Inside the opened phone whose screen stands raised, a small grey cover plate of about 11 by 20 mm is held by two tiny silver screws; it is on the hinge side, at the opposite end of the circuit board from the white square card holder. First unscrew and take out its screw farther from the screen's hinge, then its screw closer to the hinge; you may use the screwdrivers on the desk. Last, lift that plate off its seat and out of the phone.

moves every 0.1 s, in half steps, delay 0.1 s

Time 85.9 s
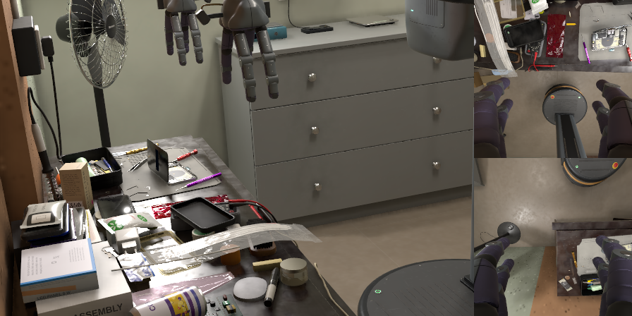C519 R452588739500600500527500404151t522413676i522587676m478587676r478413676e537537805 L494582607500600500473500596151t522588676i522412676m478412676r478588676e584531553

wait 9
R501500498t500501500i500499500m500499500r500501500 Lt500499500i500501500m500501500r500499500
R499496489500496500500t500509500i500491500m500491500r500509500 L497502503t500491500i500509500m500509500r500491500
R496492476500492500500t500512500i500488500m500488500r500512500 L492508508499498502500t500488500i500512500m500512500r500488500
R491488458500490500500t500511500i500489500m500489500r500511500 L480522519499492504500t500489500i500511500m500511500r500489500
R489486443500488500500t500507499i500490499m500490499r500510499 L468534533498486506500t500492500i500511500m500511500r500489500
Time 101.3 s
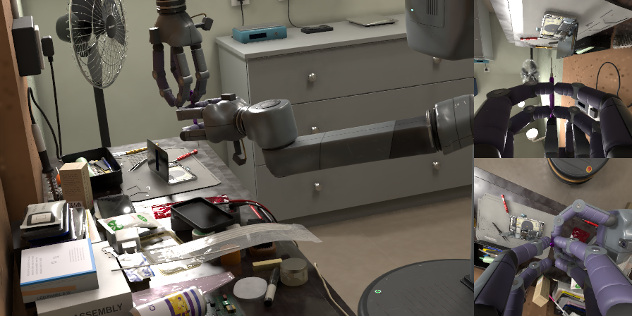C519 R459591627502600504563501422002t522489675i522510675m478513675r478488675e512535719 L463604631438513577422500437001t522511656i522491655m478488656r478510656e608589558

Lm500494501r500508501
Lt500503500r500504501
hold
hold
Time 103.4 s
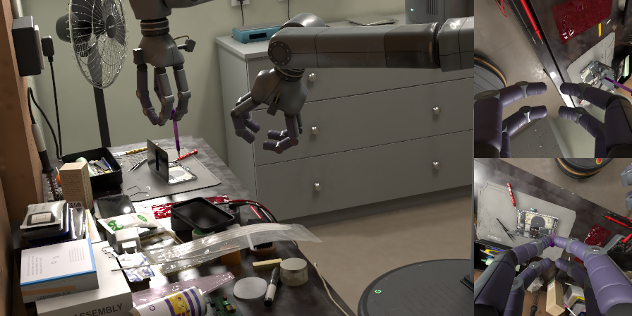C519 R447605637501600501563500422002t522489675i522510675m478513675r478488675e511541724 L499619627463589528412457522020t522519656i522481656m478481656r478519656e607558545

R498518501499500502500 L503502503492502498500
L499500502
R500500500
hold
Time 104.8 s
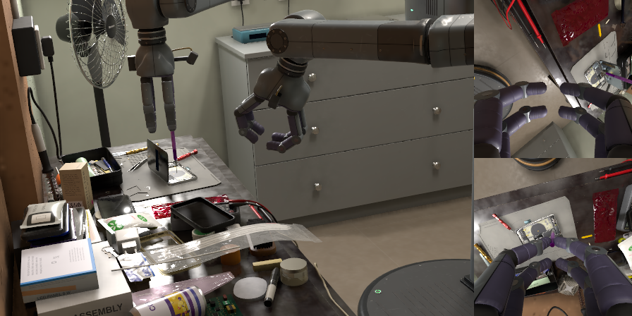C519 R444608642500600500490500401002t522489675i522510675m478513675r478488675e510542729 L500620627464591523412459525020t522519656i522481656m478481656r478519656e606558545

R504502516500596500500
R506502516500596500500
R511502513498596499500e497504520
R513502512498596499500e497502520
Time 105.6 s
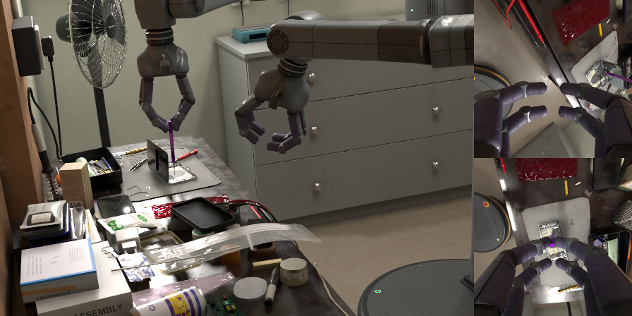C519 R449610646499600500400499499002t522489675i522510675m478513675r478488675e510545737 L500620627464590523412459525020t522519656i522481656m478481656r478519656e606558545

R518502497498596499500e498502506
R514502494500596500500e500500500
R513500489500596500500e501498498
R512500487500596500500
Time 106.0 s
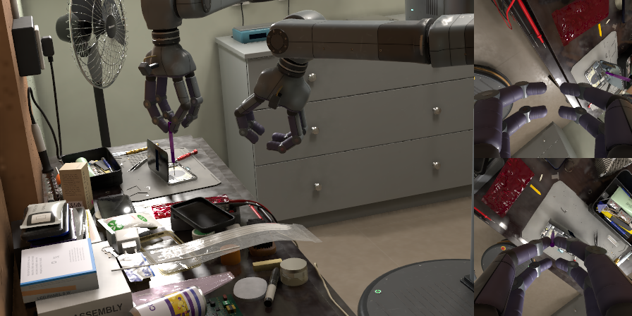C519 R452610645499600500425500566002t522489675i522510675m478513675r478488675e510545737 L500620627464591523412459525020t522519656i522481656m478481656r478519656e606558545

R508498486500594500500
R507498483498596499500
R505500483498598499500e500504484
R502500484500584500500e502504484
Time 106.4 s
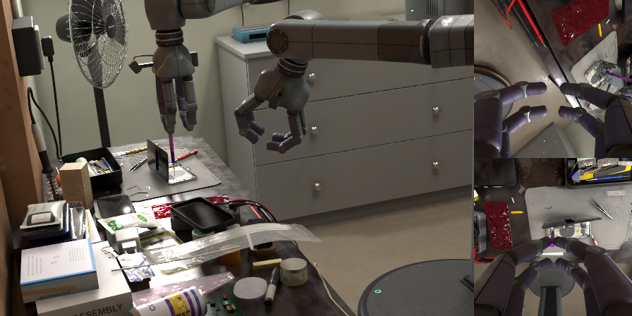C519 R454610641500600500497500600002t522489675i522510675m478513675r478488675e510546734 L500620627464591523412459525020t522519656i522481656m478481656r478519656e606558545

R500500492500546500500
hold
hold
hold
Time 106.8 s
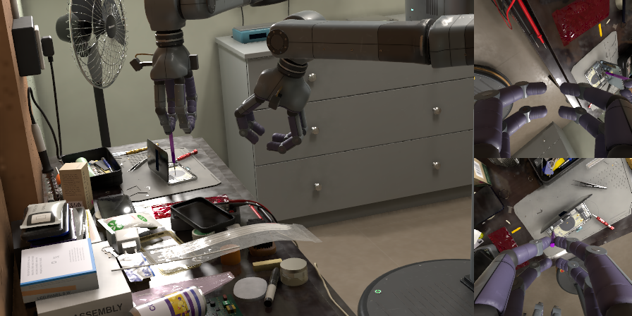C519 R454610640500600500518500598002t522489675i522510675m478513675r478488675e510547733 L500620627464591523412459525020t522519656i522481656m478481656r478519656e606558545

hold
R499504496
R498510493
hold
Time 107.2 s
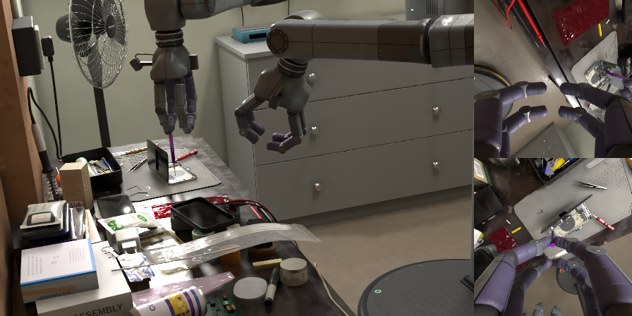C519 R454611639500600500517500598002t522489675i522510675m478513675r478488675e510547732 L500620627464591523412459525020t522519656i522481656m478481656r478519656e606558545

hold
R500498500
hold
hold
hold
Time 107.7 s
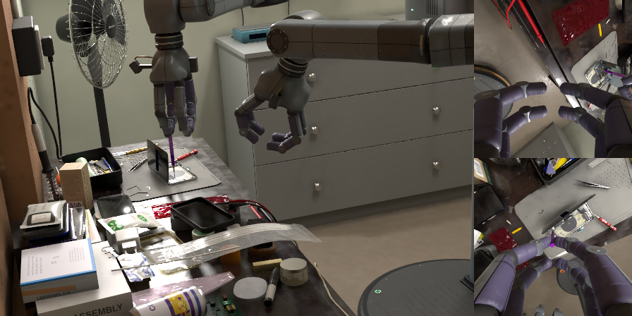C519 R454611639500600500517500598002t522489675i522510675m478513675r478488675e510548732 L500620627464591523412459525020t522519656i522481656m478481656r478519656e606558545

R499502502
hold
R502504501
R502506501
hold
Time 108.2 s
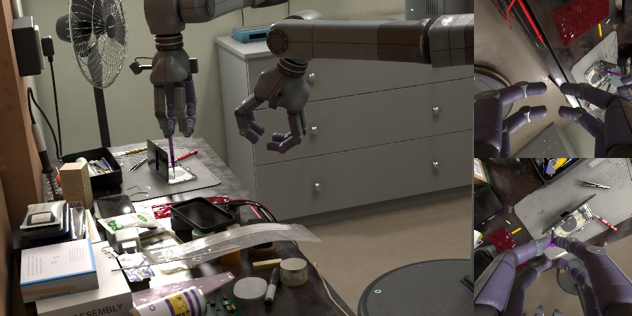C519 R454612639499600500517500598002t522489675i522510675m478513675r478488675e510548732 L500620627464591523412459525020t522519656i522481656m478481656r478519656e606558545

hold
hold
R500502508500458500500
R500502516500416500500
R499504518502400499500e500492516
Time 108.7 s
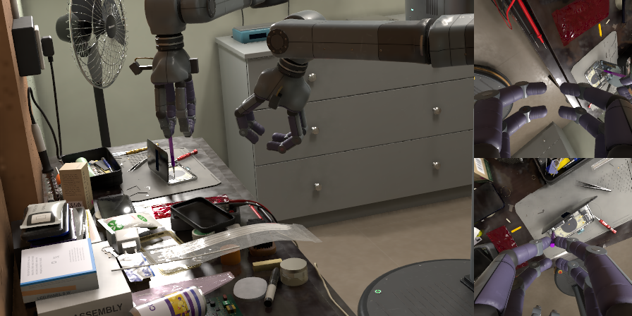C519 R454612640499600500496500600002t522489675i522510675m478513675r478488675e510548734 L500620627464590523412459525020t522519656i522481656m478481656r478519656e606558545

R495502517502402499500
R491502516501402498500
R490504514501402498500
R489502511500404500500e499492504
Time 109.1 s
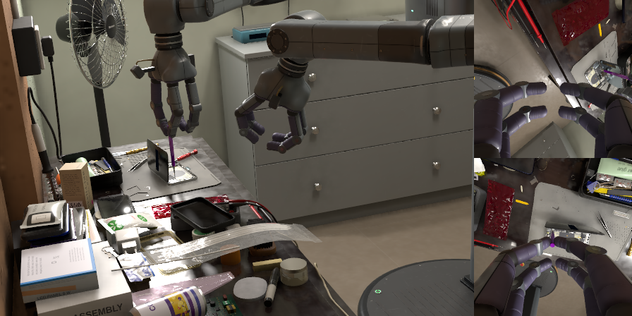C519 R452612644500600500429500571002t522489675i522510675m478513675r478488675e510547736 L500620627464590523412459525020t522519656i522481656m478481656r478519656e606558545

R485502508500406500500
R484502506500406500500
R483502501502408501500
R484502500502408501500e500492485
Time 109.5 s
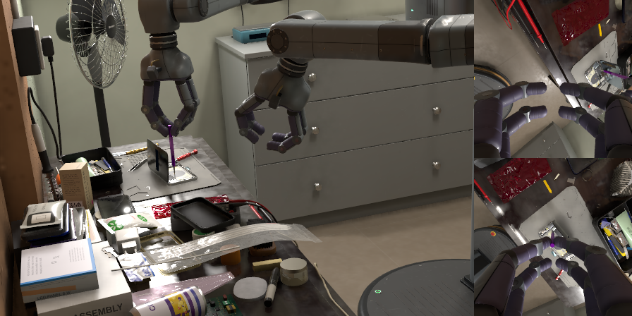C519 R449612646500600500400500507002t522489675i522510675m478513675r478488675e510546736 L500620627464591523412459525020t522519656i522481656m478481656r478519656e606558545

R485502496500406500500e499494481
R485502494500406500500e500496479
R486502492502408501500e502496478
R486502490502406501500e503496476
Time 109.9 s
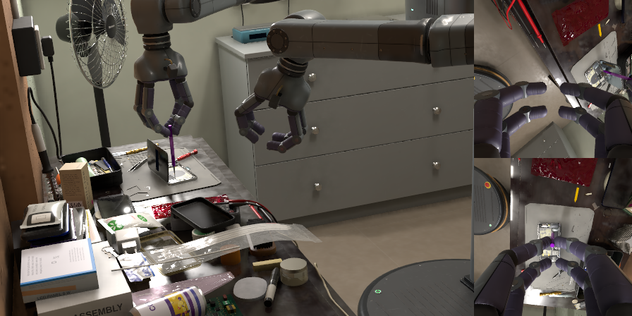C519 R446612645500600500420500440002t522489675i522510675m478513675r478488675e510545732 L500620627464591523412459525020t522519656i522481656m478481656r478519656e606558545

R487502486502404501500e505496476
R492502483500404500500e502498471
R497502482500404500500e504500478
R499502483502402501500e505498476
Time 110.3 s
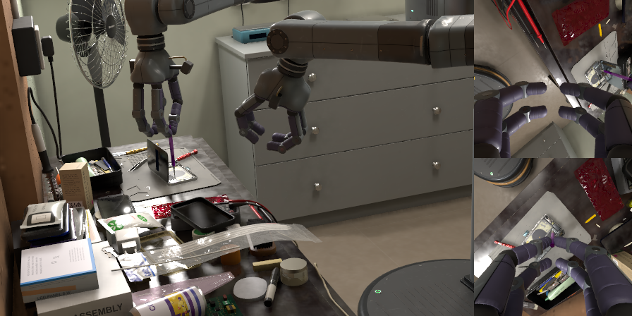C519 R443612642500600500479500402002t522489675i522510675m478513675r478488675e511544726 L500620627464590523412459525020t522519656i522481656m478481656r478519656e606558545

R500502484501400502500e502500480
R505502483500400500500e502500484
R509502484500400500500e502494492
R511502484500398500500
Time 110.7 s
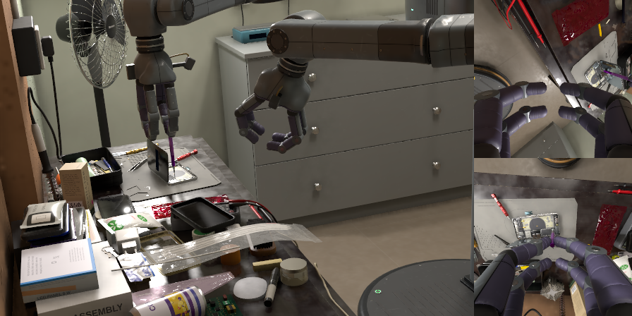C519 R444612637500600500560500420002t522489675i522510675m478513675r478488675e512544723 L500620627464591523412459525020t522519656i522481656m478481656r478519656e606558545

R514502487499396502500
R515502490499394502500
R516502494500394500500e499498510
R519502497500394500500e495494509
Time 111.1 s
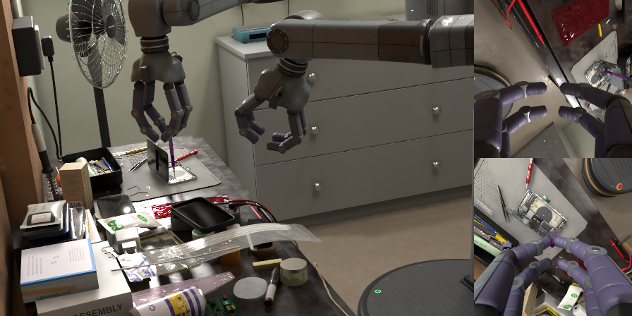C519 R447612635499600500597501477002t522489675i522510675m478513675r478488675e511544723 L500620627464590523412459525020t522519656i522481656m478481656r478519656e606558545

R518502501500394500500e497498518
R517502505500394500500e497502520
R516502509500394500500e496502522
R515502513500394500500e496496528
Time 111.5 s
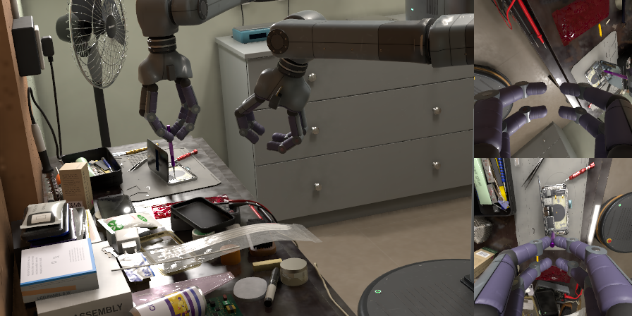C519 R451612636499600500584500554002t522489675i522510675m478513675r478488675e511543727 L500620627464591523412459525020t522519656i522481656m478481656r478519656e606558545

R511500511500422500500
R505498505500466500500
R500496500
R500492500
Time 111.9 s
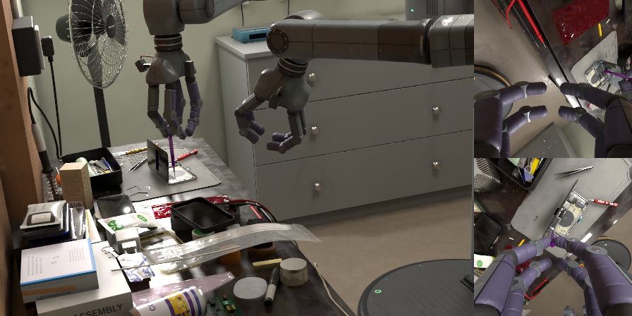C519 R453612638499600500552500586002t522489675i522510675m478513675r478488675e510543730 L500620627464591523412459525020t522519656i522481656m478481656r478519656e606558545

R500492500500500500500
hold
hold
R501498498500508500500
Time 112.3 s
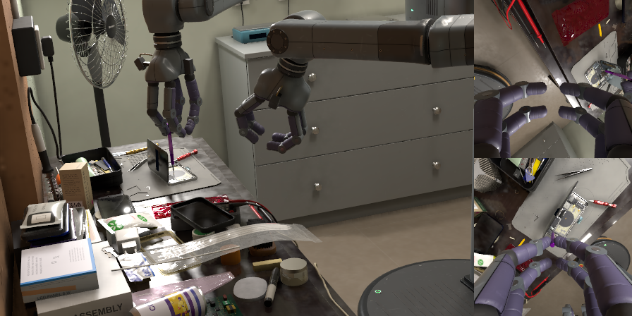C519 R453611637499600500552500586002t522489675i522510675m478513675r478488675e510542730 L500620627464591523412459525020t522519656i522481656m478481656r478519656e606558545

R496498493500544500500
R491500489500582500500
R486502490500600500500e502498471
R484500491501604502500e505492476
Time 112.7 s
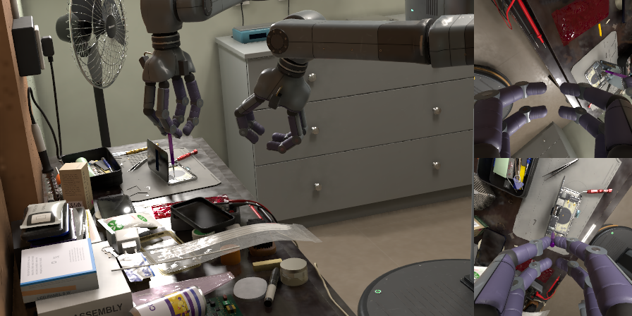C519 R451611636500600501582500557002t522489675i522510675m478513675r478488675e511543726 L500620627464591523412459525020t522519656i522481656m478481656r478519656e606558545

R481498495501606502500
R482500497499608502500
R481500503499610502500
R481500507499608502500e502498486
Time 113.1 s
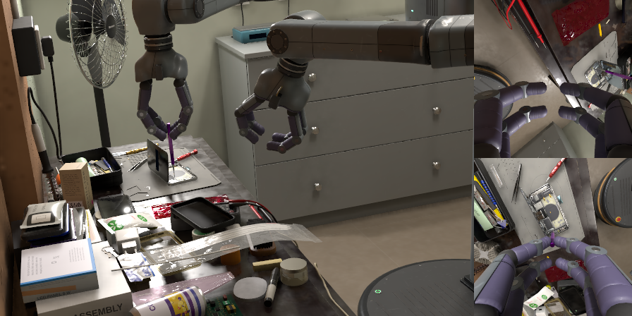C519 R447611635499600502598501480002t522489675i522510675m478513675r478488675e512543721 L500620627464591523412459525020t522519656i522481656m478481656r478519656e606558545

R483498510500606500500e503494488 Le500498500
R486498513500606500500e501500496
R489502516502604501500e501504502
R489496518501604502500e498500508
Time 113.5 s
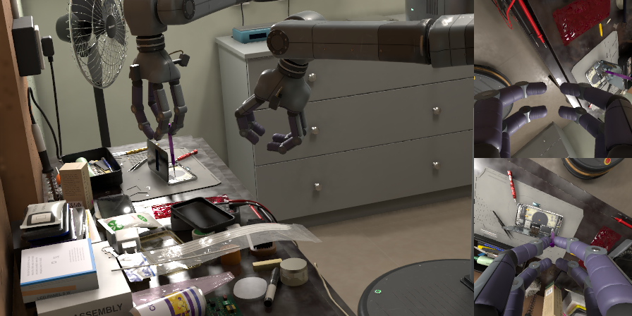C519 R444611637501600502553502415002t522489675i522510675m478513675r478488675e512543720 L500620627464591523412459525020t522519656i522481656m478481656r478519656e606557545

R497500520499604502500e493502517
R501502519499600502500e495500526
R501498519500598500500
R506498516500596500500
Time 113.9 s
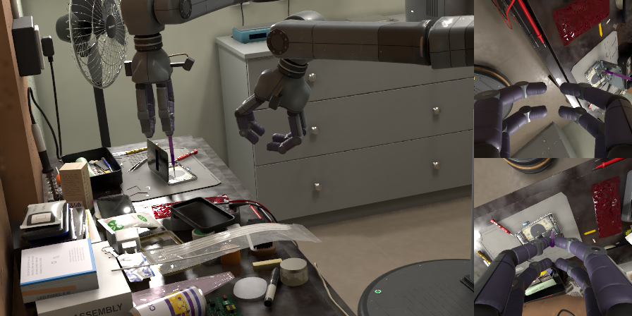C519 R443611641501600502479502402002t522489675i522510675m478513675r478488675e511543725 L500620627464590523412459525020t522519656i522481656m478481656r478519656e606558545

R508500517500596500500
R511500513500596500500e497504526
R513500514500596500500e496498528
R516500511500594500500e497500526
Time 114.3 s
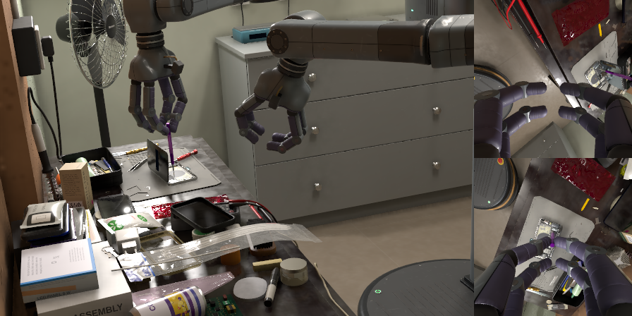C519 R445611644502600501419502442002t522489675i522510675m478513675r478488675e510544730 L500620627464591523412459525020t522519656i522481656m478481656r478519656e606558545

R517500507500592500500e499504525
R518500503500590500500e500502523
R518502501500590500500
R517502499500592500500
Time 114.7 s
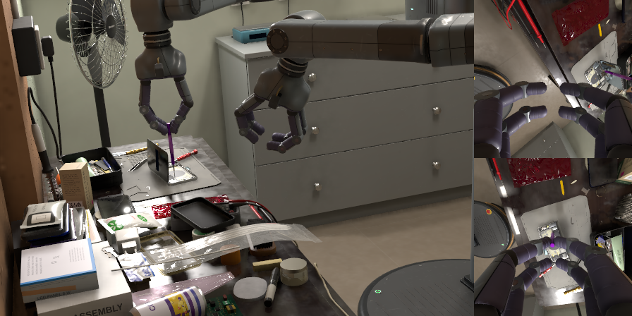C519 R449611646501600500400501507002t522489675i522510675m478513675r478488675e510545735 L500620627465591523412459525020t522519656i522481656m478481656r478519656e606558545

R516500494500594500500
R517500492500594500500e500500506
R513500489499594502500e499498502
R510500486499594502500e501502498
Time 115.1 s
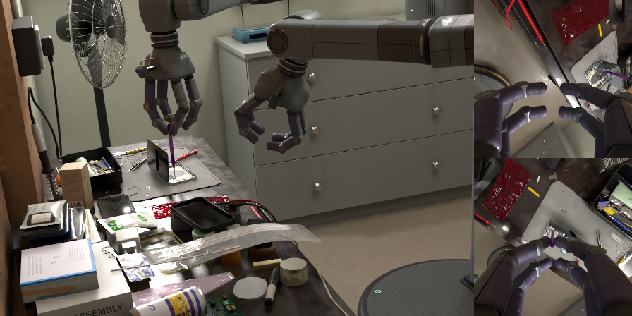C519 R452611644500600499436501577002t522489675i522510675m478513675r478488675e510546737 L500620627464591523412459525020t522519656i522481656m478481656r478519656e606558545

R511500484498596499500e501506496
R507500483498598499500e499504487
R504500485500586500500e501500488
R503500490500550500500e501504490
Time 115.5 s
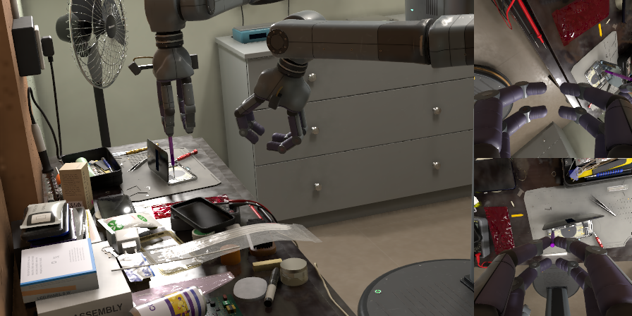C519 R454611640499600499500501600002t522489675i522510675m478513675r478488675e510546735 L500620627464591523412459525020t522519656i522481656m478481656r478519656e606558545

Re501504498
hold
hold
hold
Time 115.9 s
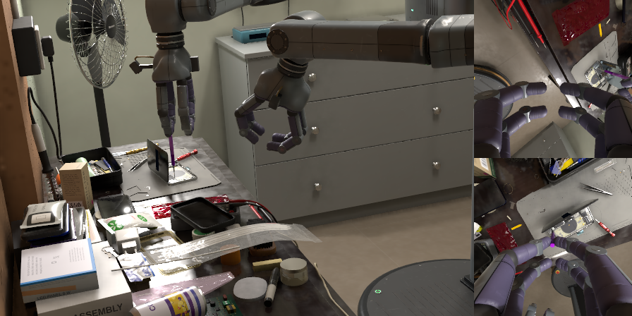C519 R454611640499600499507501600002t522489675i522510675m478513675r478488675e510547734 L500620627464591523412459525020t522519656i522481656m478481656r478519656e606558545

hold
R502502501
hold
R501504502
R500504500
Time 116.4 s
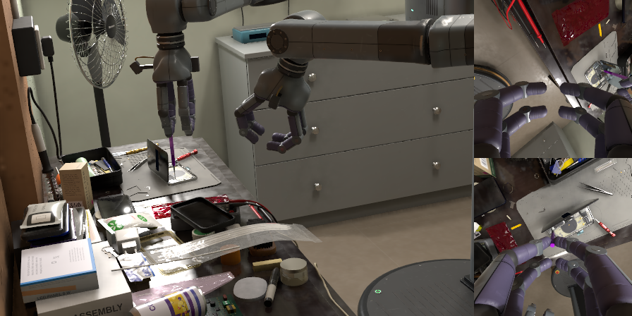C519 R454612640499600499507501600002t522489675i522510675m478513675r478488675e510547735 L500620627464591523412459525020t522519656i522481656m478481656r478519656e606558545

R500504500
hold
hold
R500502508500458500500
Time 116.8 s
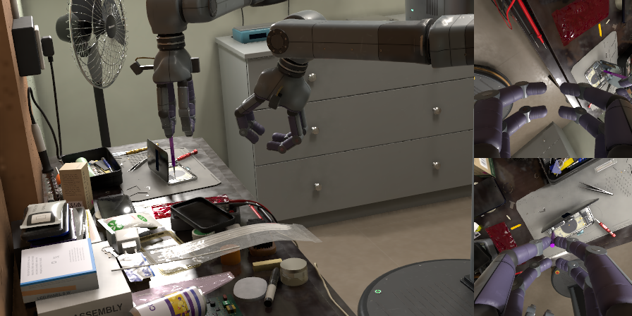C519 R454612640499600499507501600002t522489675i522510675m478513675r478488675e510547734 L500620627464591523412459525020t522519656i522481656m478481656r478519656e606558545

R498502516500416500500e498494514
R493502519500402500500
R491502518500402500500
R489502516502404499500
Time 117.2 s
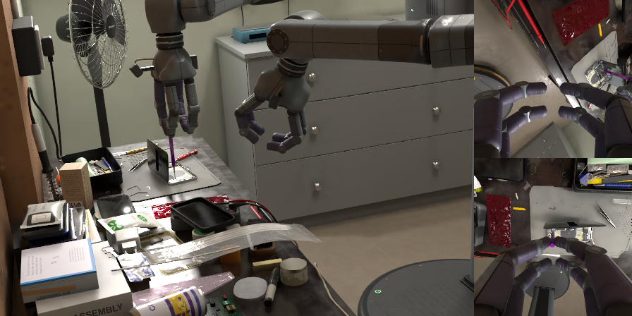C519 R453612644500600498443501582002t522489675i522510675m478513675r478488675e510547737 L500620627464591523412459525020t522519656i522481656m478481656r478519656e606558545

R487502511502406499500e501492496
R485502508500406500500e498492493
R484502506500406500500e500498492
R484502504500408500500e499496487
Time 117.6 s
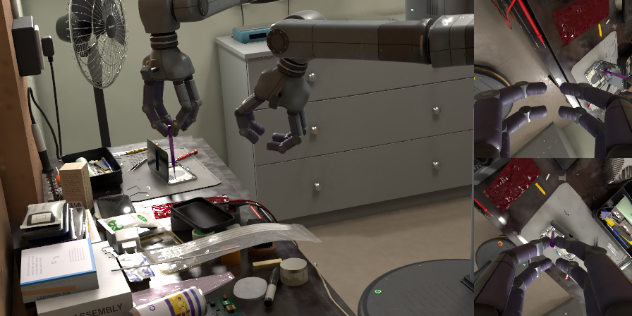C519 R449612646501600499401501516002t522489675i522510675m478513675r478488675e510546736 L500620627464591523412459525020t522519656i522481656m478481656r478519656e606558545

R484502500502408501500e501496482
R482502497502408501500e501496475
R485502494502408501500e501498475
R486502492500408500500e501498475
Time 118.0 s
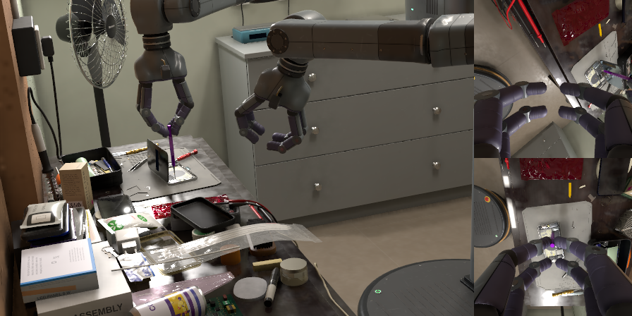C519 R446612645501600500410501457002t522489675i522510675m478513675r478488675e510545732 L500620627464591523412459525020t522519656i522481656m478481656r478519656e606558545

R487502488500406500500e502498471
R487502486502404501500e504494470
R492502483502404501500e504496470
R495502482502404501500e506496477
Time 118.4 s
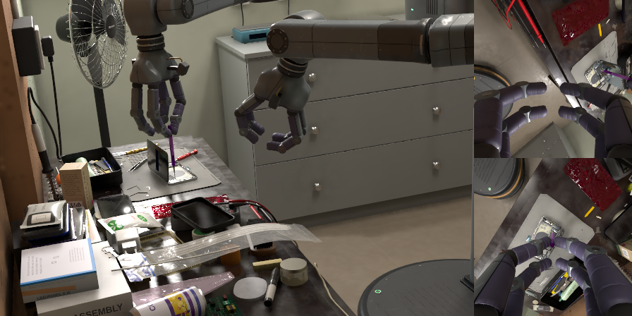C519 R444612642501600501461502408002t522489675i522510675m478513675r478488675e511544726 L500620627464591523412459525020t522519656i522481656m478481656r478519656e606558545

R497502482500402500500
R501502482500400500500
R505502481499398502500
R507502481499396502500e502496494
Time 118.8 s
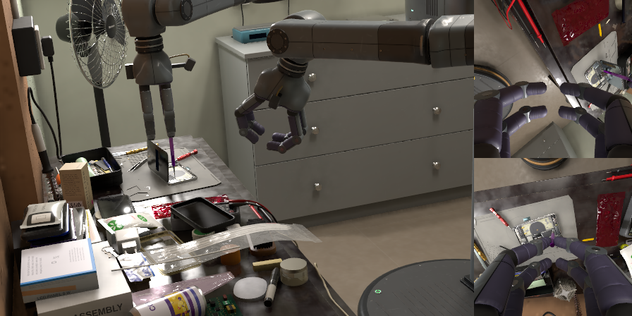C519 R444612638500600502535501406002t522489675i522510675m478513675r478488675e512544722 L500620627464591523412459525020t522519656i522481656m478481656r478519656e606558545

R511502484502394501500e503492497
R514502485502394501500e502496501
R518502488500392500500e498502508
R518502495500392500500e497498518
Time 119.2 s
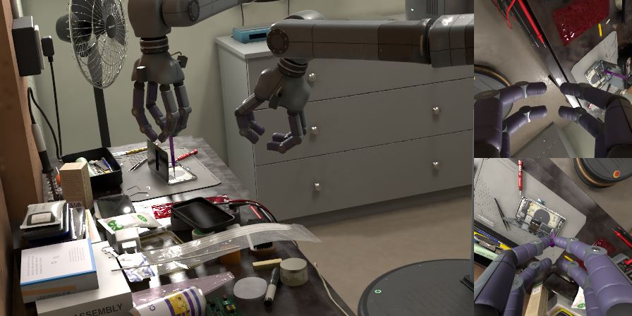C519 R447612635499600502592502460002t522489675i522510675m478513675r478488675e512543722 L500620627464590523412459525020t522519656i522481656m478481656r478519656e606558545

R521502498500390500500e496498522
R520502502500390500500e495502524
R519502505500394500500e496504528
R516502509500396500500e496500528
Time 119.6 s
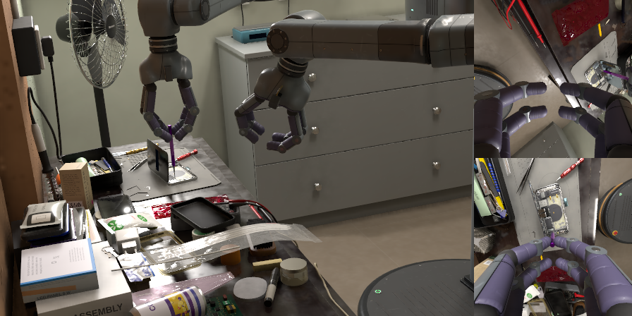C519 R451612636498600501592502540002t522489675i522510675m478513675r478488675e511543727 L500620627464590523412459525020t522519656i522481656m478481656r478519656e606558545

R515502513500396500500e496496530
R513500512501408498500
R506498508501448498500
R501496502
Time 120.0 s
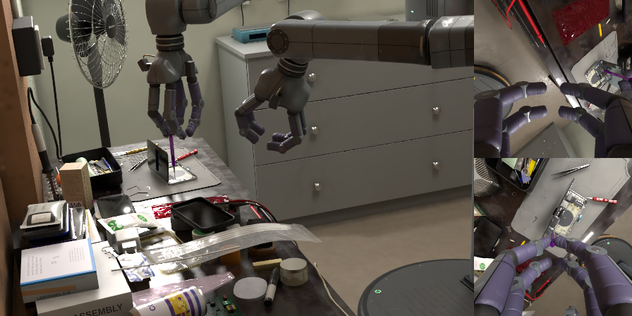C519 R453612638498600500551501586002t522489675i522510675m478513675r478488675e510543731 L500620627464590523412459525020t522519656i522481656m478481656r478519656e606559545

R500494500
R499492498498512499500
R496494493498548499500
R491498489500580500500e503496480
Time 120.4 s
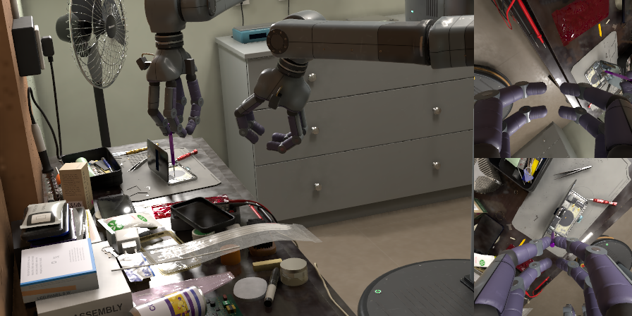C519 R453610637498600499564502577002t522489675i522510675m478513675r478488675e510543731 L500620627464591523412459525020t522519656i522481656m478481656r478519656e606559545

R487500488500594500500e502494471
R484500489500596500500
R483500495500594500500
R482498497500594500500
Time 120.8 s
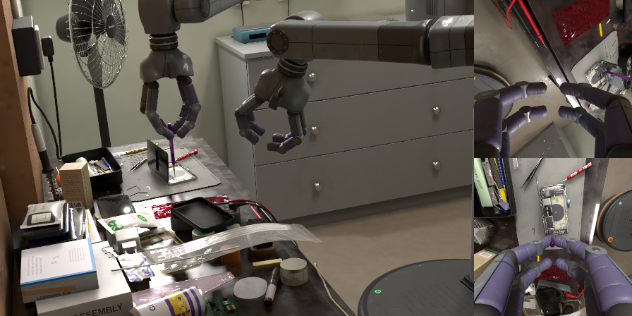C519 R449611635499600500599501517002t522489675i522510675m478513675r478488675e511543725 L500620627464590523412459525020t522519656i522481656m478481656r478519656e606558545

R483500501500596500500e502498478
R482500503500596500500e503498482
R482500505499594502500e501500488
R485504508499594502500e500500494
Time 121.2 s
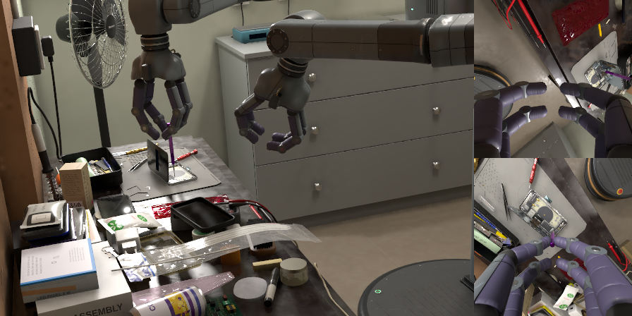C519 R446611636499600501585501447002t522489675i522510675m478513675r478488675e512543721 L500620627464591523412459525020t522519656i522481656m478481656r478519656e606558545

R486500513500594500500
R490498514500584500500
R496500507500548500500
hold
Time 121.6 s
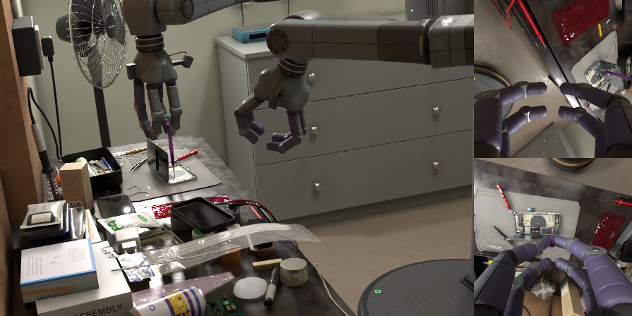C519 R444611638500600502543501410002t522489675i522510675m478513675r478488675e512543721 L500620627464591523412459525020t522519656i522481656m478481656r478519656e606558545

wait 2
R500500500
R502502501
R502504501
R500506500
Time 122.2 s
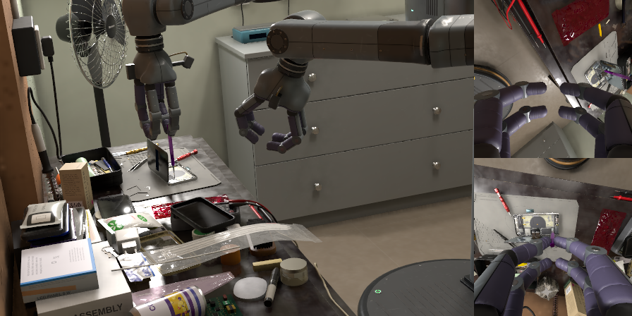C519 R444611638500600502543501410002t522489675i522510675m478513675r478488675e512544721 L500620627464591523412459525020t522519656i522481656m478481656r478519656e606558545

hold
hold
hold
R505502495500456500500
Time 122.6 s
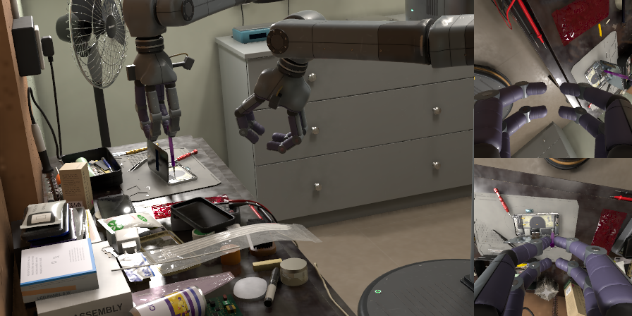C519 R444612638500600502543502410002t522489675i522510675m478513675r478488675e512544721 L500620627464591523412459525020t522519656i522481656m478481656r478519656e606558545

R511502489500410500500e499496498
R516502488500394500500e498494501
R520502489500392500500e499496512
R520502495500392500500e496498515
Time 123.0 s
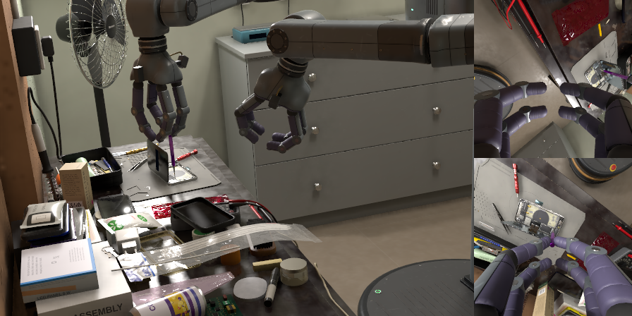C519 R446612635499600502588501452002t522489675i522510675m478513675r478488675e512543722 L500620627464591523412459525020t522519656i522481656m478481656r478519656e606558545

R519502499500392500500e495500517
R520502502500394500500e497500526
R521502506500394500500e496498530
R518502509500394500500
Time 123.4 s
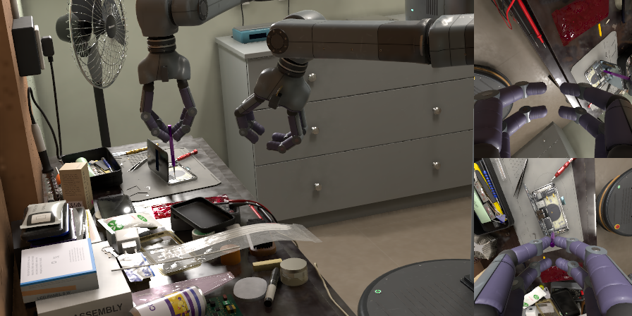C519 R451612635498600501595502531002t522489675i522510675m478513675r478488675e511542727 L500620627464591523412459525020t522519656i522481656m478481656r478519656e606558545

R513502512500400500500
R508500508500438500500
R503500505
R502500501501498498500
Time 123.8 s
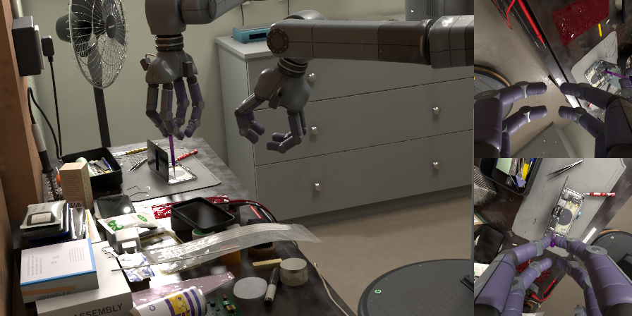C519 R453612637497600500563502578002t522489675i522510675m478513675r478488675e510543731 L500620627464591523412459525020t522519656i522481656m478481656r478519656e606558545

R500498500
R500498500
R500496500
hold
